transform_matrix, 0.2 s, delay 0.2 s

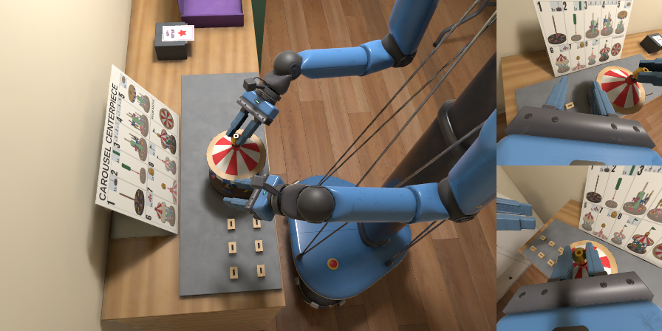R 482 -36 235, 62 55 -56, 66 -75 0, 27. L 495 128 242, 71 -41 -57, -50 -86 0, 44. Base. Camera 515 499 1090, -6 -46 -88, -100 8 3
right matrix: 0.418 0.663 0.622 0.482 0.370 -0.749 0.550 -0.036 0.830 0.001 -0.558 0.235; gripper: 0.027
left matrix: 0.493 -0.503 0.710 0.495 -0.291 -0.864 -0.410 0.128 0.820 -0.005 -0.573 0.242; gripper: 0.044
base: 0.000 0.000 0.000

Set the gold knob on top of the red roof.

right matrix: 0.407 0.662 0.629 0.481 0.369 -0.749 0.550 -0.036 0.835 0.008 -0.550 0.231; gripper: 0.000
left matrix: 0.493 -0.503 0.710 0.494 -0.291 -0.864 -0.410 0.128 0.820 -0.005 -0.573 0.242
